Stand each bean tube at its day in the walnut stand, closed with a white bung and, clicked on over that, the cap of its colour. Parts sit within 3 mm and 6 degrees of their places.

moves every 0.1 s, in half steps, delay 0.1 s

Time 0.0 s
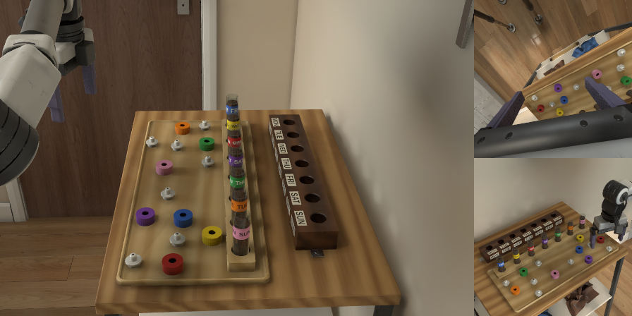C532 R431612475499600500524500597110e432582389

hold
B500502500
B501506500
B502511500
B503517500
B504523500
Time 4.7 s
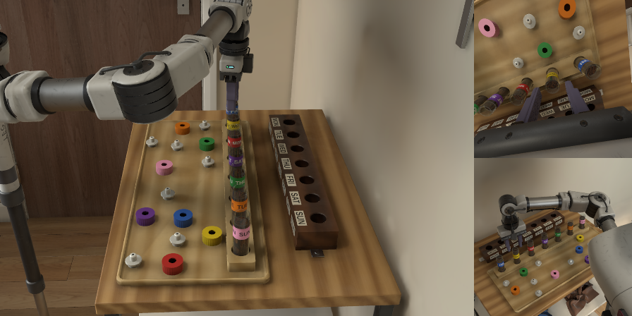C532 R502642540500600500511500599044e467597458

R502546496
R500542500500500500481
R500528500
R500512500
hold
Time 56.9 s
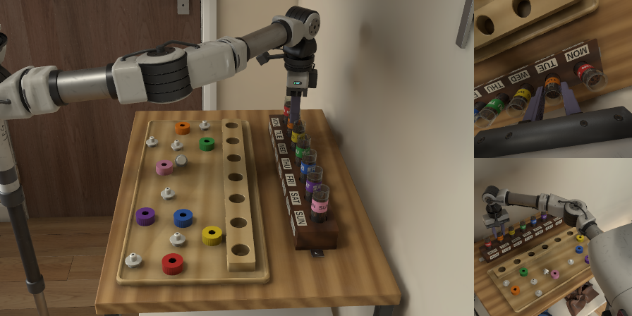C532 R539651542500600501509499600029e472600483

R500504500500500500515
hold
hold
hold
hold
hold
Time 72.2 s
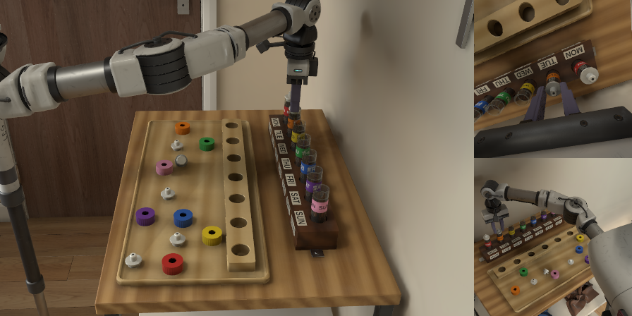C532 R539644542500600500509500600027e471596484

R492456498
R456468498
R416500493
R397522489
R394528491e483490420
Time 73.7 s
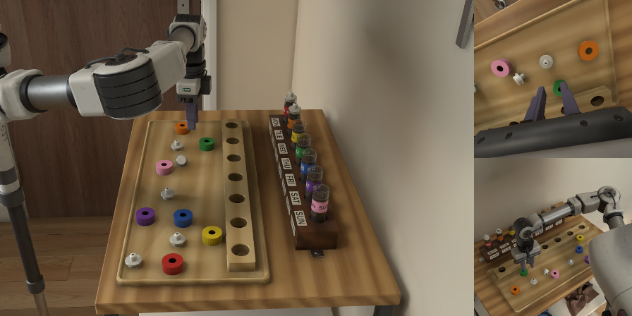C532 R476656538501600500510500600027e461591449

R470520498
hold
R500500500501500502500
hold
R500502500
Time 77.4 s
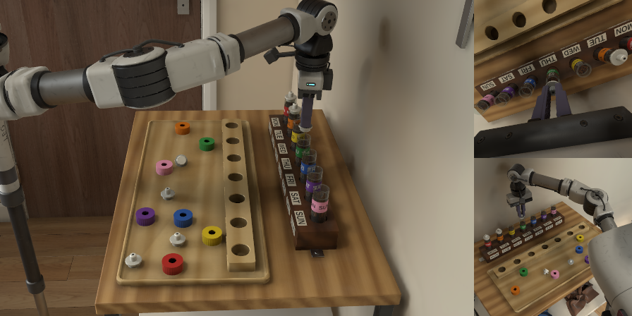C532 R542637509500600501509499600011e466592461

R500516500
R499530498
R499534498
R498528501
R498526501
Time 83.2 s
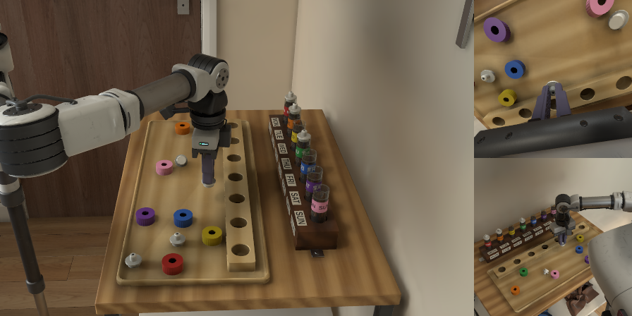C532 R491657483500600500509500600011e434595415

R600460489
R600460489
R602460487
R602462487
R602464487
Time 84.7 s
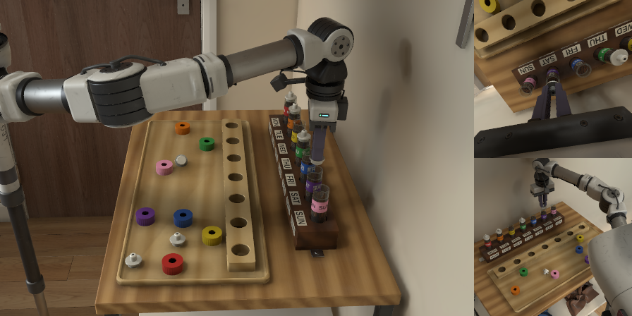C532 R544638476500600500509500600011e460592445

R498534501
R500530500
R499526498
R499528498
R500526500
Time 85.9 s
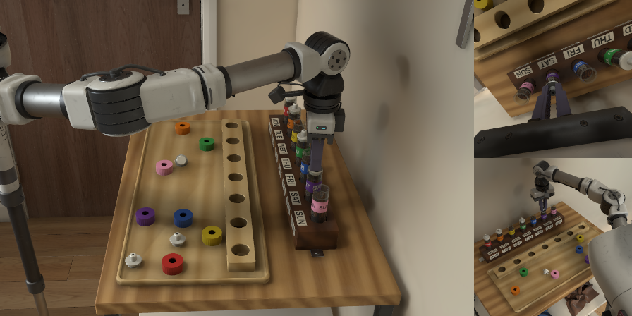C532 R544644477501600500509500600011e460595444

R499504498
R500498500
R499476498
R492456496
R460466479
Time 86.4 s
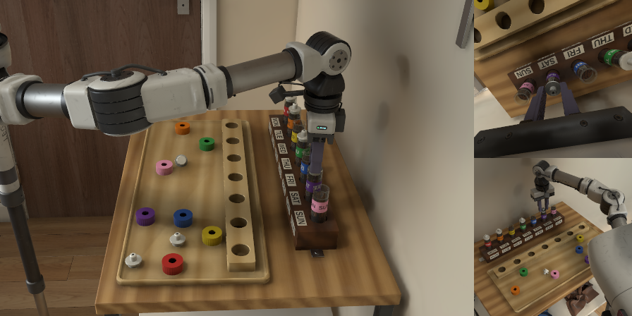C532 R544643476500600500509500600027e460595444

R424496462
R406514449
R404520449
R403520451
R404522453
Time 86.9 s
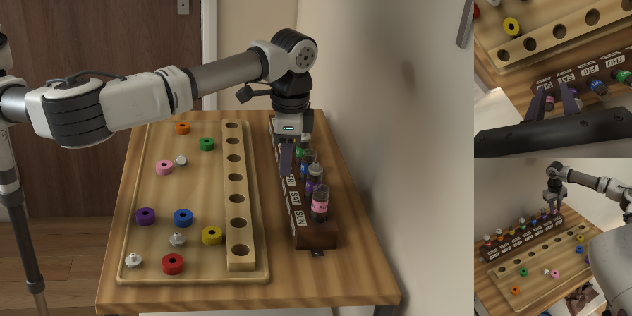C532 R526641467501600500509500600027e446592426

R404524453
R403524451
R405524450
R406526452
R406526452
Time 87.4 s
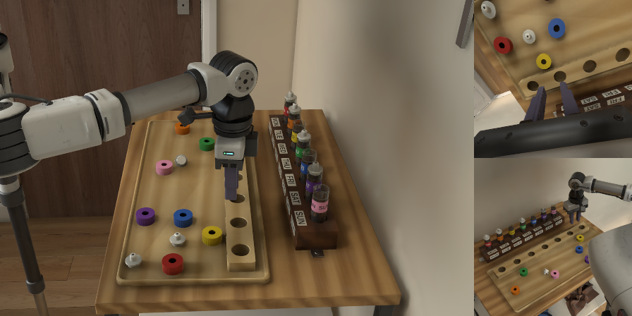C532 R503646456501600500509500600027e423594408

R406526452
R406526452
R407528454
R407530454
R412532455
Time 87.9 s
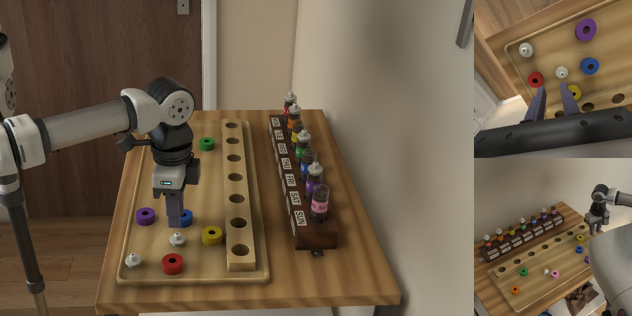C532 R476654442501600500509500600027e397598399

R428530464
R449526474
R472516487
hold
hold
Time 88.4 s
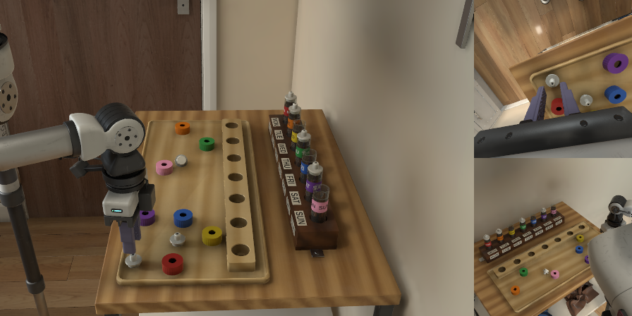C532 R460661434501600500509500600027e377602397

R502500499
hold
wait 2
R501500497
hold
hold
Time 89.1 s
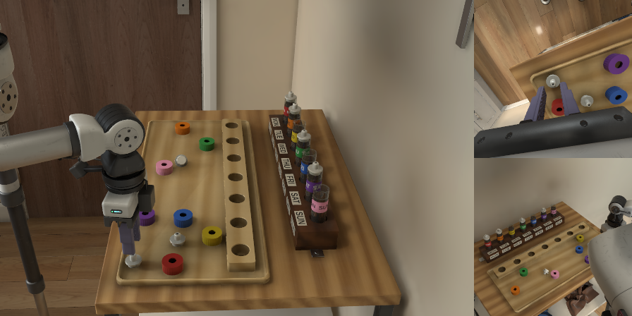C532 R460661434500600500509500600027e377602397

hold
R500516500
R500530500
R501536502
R500532500500500500473
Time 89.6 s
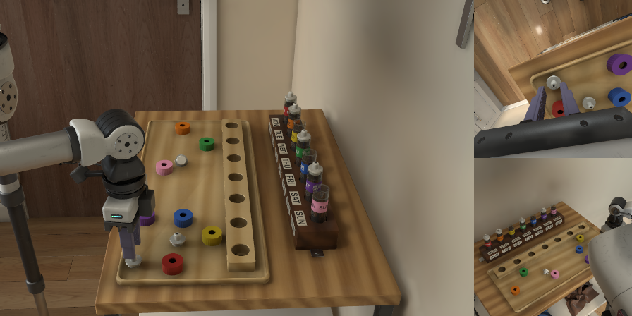C532 R460664434500600500509500600027e377603397

R500520500
R500508500
R500502500
hold
hold
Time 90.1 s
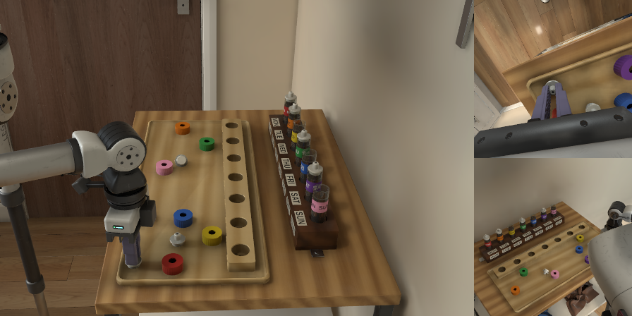C532 R460668434500600500509500600011e377606397

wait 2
R516482506
R537464512
R565456519
R587460526
R599462530
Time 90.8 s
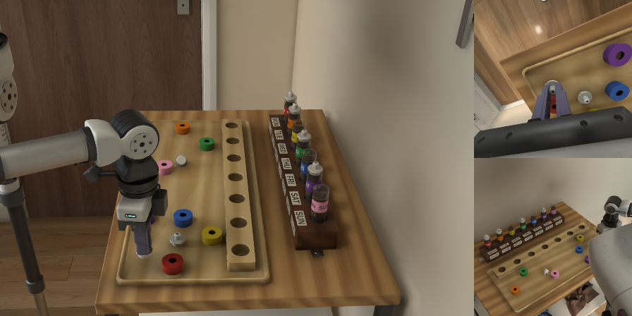C532 R465664435500600500509500600011e385603397

R603464532
R600464532
R600466532
R602468531
R603468532
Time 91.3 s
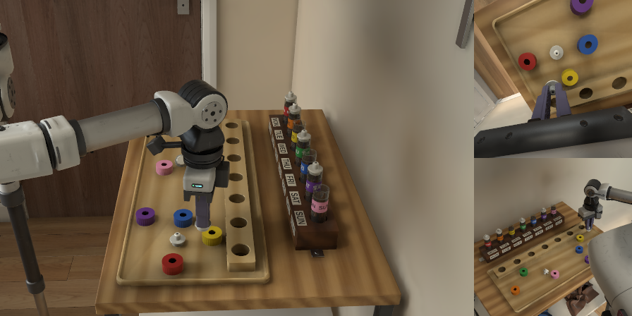C532 R493653444500600500509500600011e413598403

R603468532
R603468532
R602468531
R602468531
R604470530
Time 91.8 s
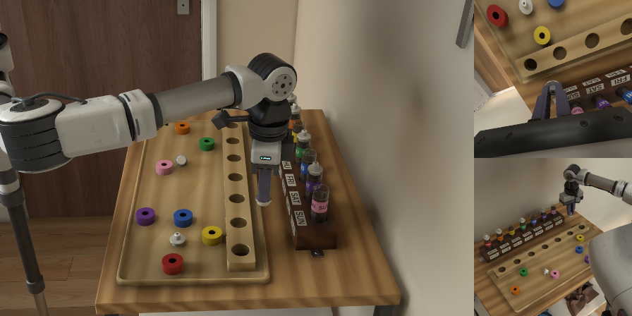C532 R521644453500600501509499600011e438595418

R601474529
R586480525
R564486517
R534494508
hold
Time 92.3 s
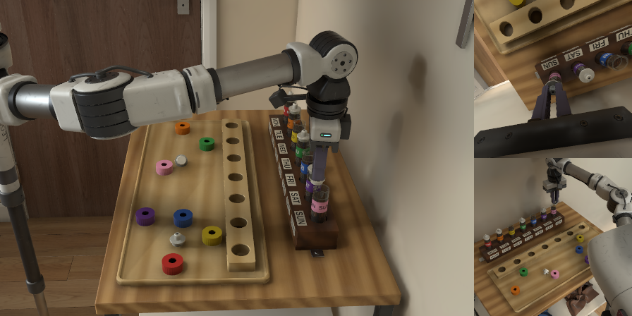C532 R542638459500600501509499600011e457594440

hold
R501500497
hold
hold
R500516500
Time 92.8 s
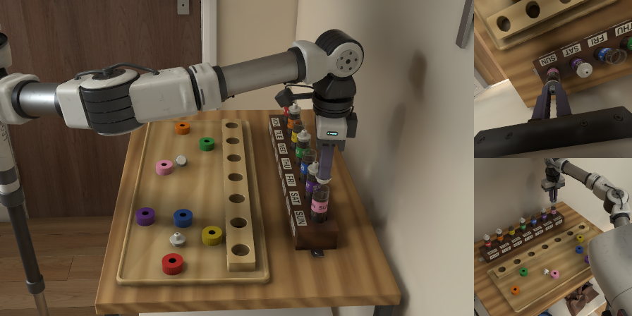C532 R545637460500600500509500600011e458594441

R500530500
R500534500
R500530500
R498526501
R500528500
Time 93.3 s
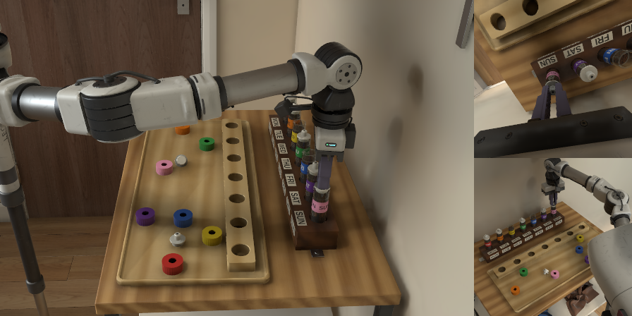C532 R545643460500600500509500600011e458596440

R500528500
hold
hold
R501516497
R501508497499500503516
R500506500
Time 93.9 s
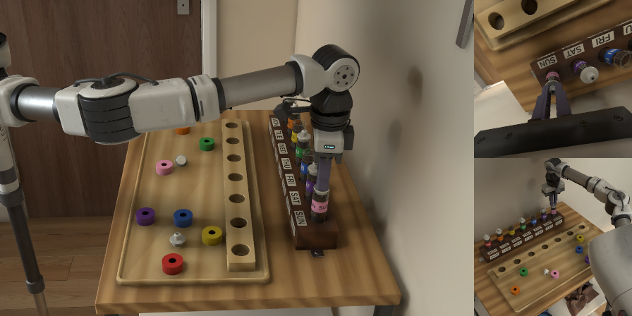C532 R545644460501600500509500600011e458597439

R500506500
hold
hold
hold
R500498500
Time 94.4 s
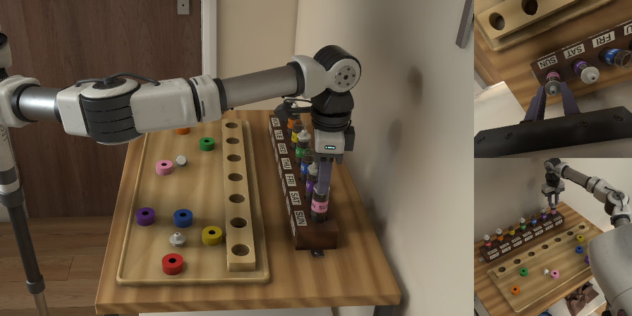C532 R545644460500600500509500600027e458597440

R500478500
R492458498
R457468493
R421498485
R401522481
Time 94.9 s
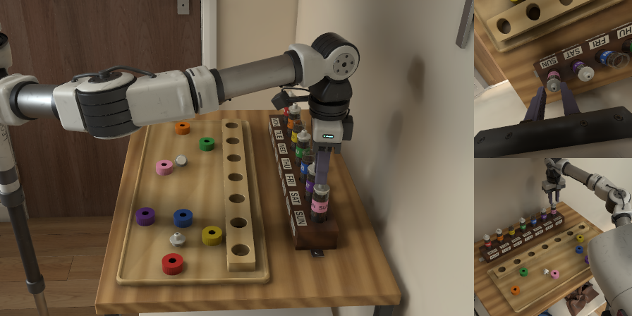C532 R542639460500600500509500600027e455594437

R397528482
R398530484
R398530484
R400532483
R400534483
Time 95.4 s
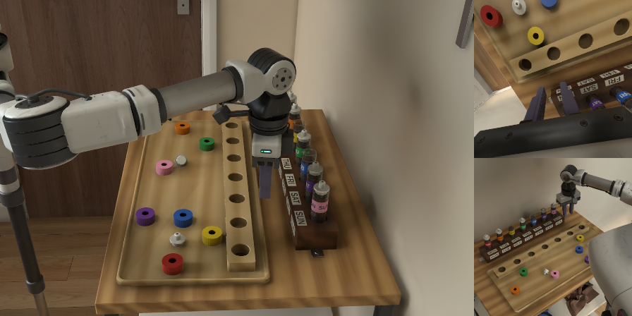C532 R516645455501600499509500600027e435594416

R401534484
R401536484
R401538484
R406540485
R425536488
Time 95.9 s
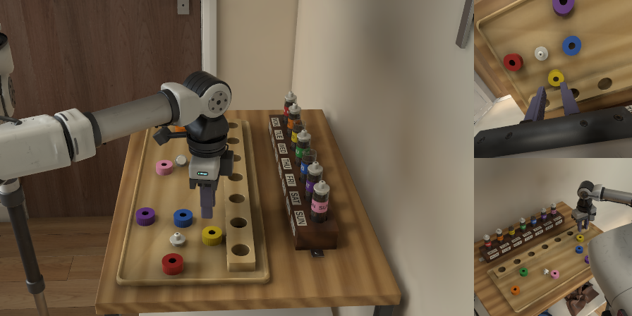C532 R490654451501600499509500600027e413598403

R447530492501500502500
R473518496
R492508498
hold
R500500500
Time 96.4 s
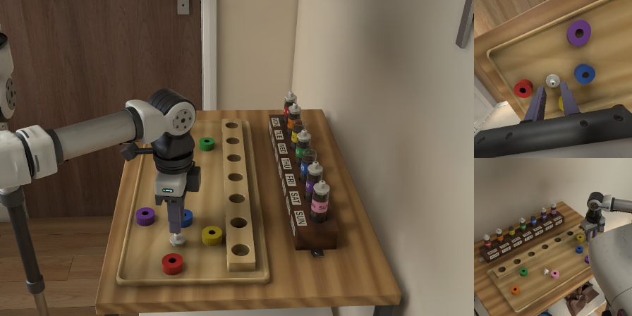C532 R478661449500600500509500600027e403601399

R500502500
R500514500
R500530500
R500534500
R500532500500500500473
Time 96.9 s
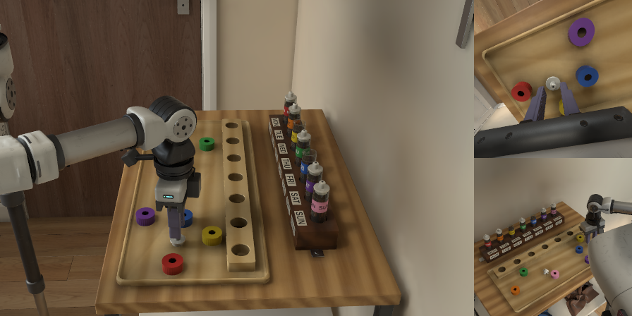C532 R478665449500600500509500600027e403602399

R500520500
R500510500
hold
hold
hold
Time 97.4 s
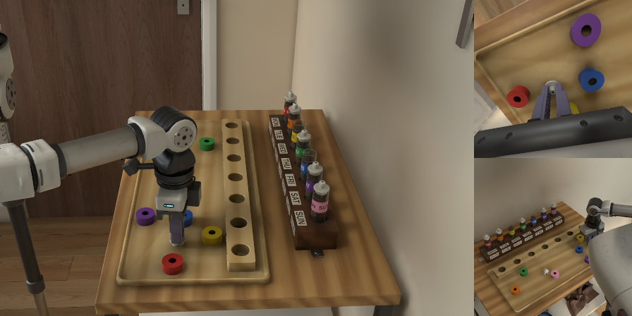C532 R478668449500600500509500600011e403604399

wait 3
R514480510
R530460521
R556454537
R576456553
R586458561
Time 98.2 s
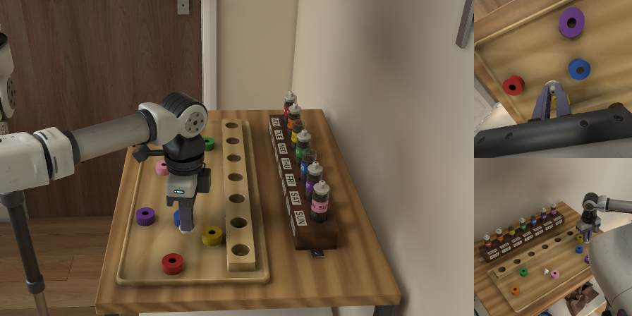C532 R484662453500600500509500600011e410601402

R587460560
R587462560
R589462558
R589462561
R587464560
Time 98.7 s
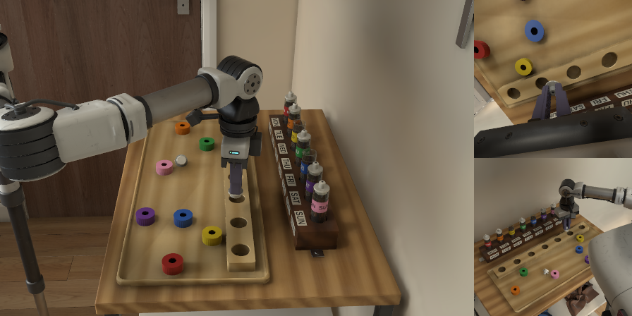C532 R508651469499600500509500600011e435596415

R587464560
R590464560
R590466560
R586468558
R574474550
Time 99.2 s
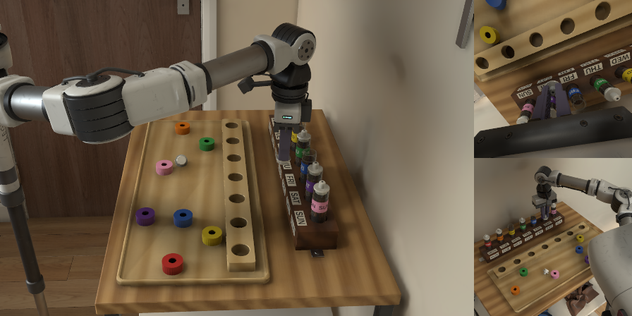C532 R531642485499600500509500600011e455593437

R556484537
R531494518
R511498505
hold
hold
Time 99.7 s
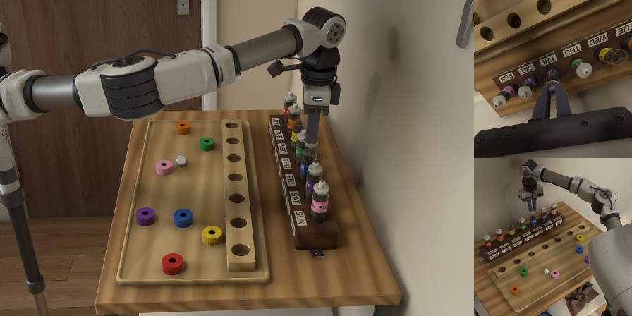C532 R543638493500600500509500600011e463593452

R500516500
R500530500
R499534498
R499530498
R500528500
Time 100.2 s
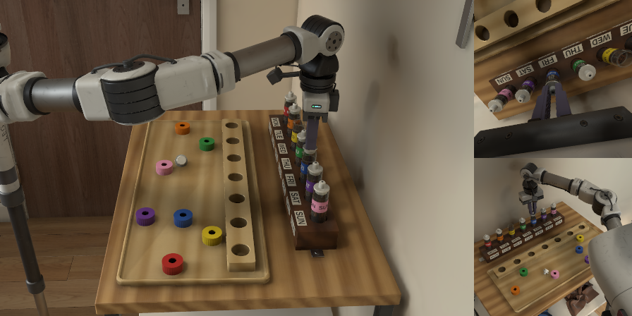C532 R543642493500600500509500600011e463595451

R500528500
R500526500
hold
hold
R500516500
R502508499501500502516
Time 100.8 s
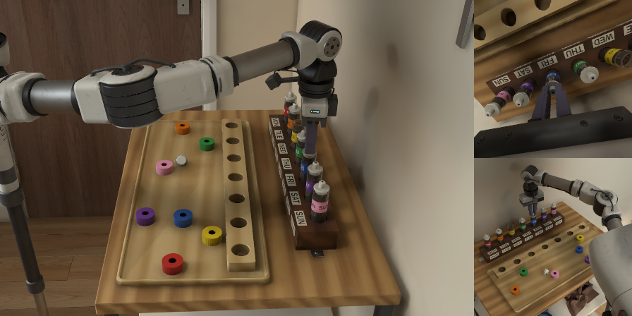C532 R543644493501600500509500600011e463596451

R500506500
hold
R500506500
hold
hold
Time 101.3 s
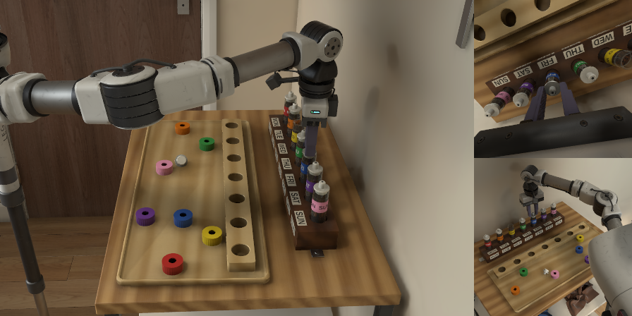C532 R543644493500600501509499600026e463596451

R500502500
R500492500
R496478501497502499503
R484460506492514496500
R472454512489526491504
R458462516488530489500
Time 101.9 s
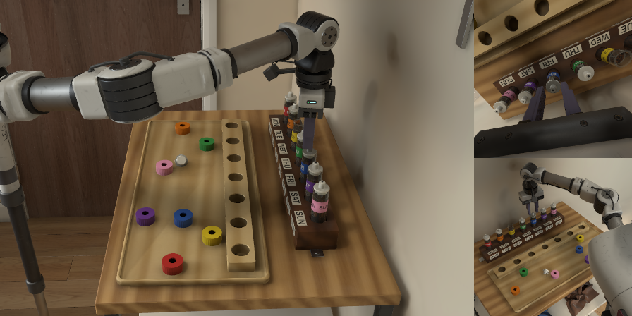C532 R541639494502600497516502599031e463593450

R449476517487532487500
R444488520485532488500
R441496523486532490503
R439502524486532490500
R439508521486532490500
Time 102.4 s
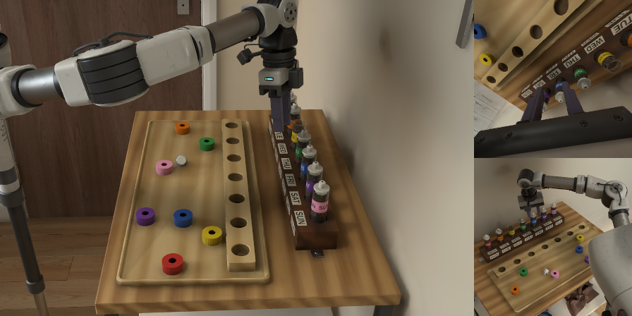C532 R528634498510598484541511591034e457584446

R439512521486532490500
R441514523488532489503
R441514523488532489500
R439518521486532490500
R441520520486532490500
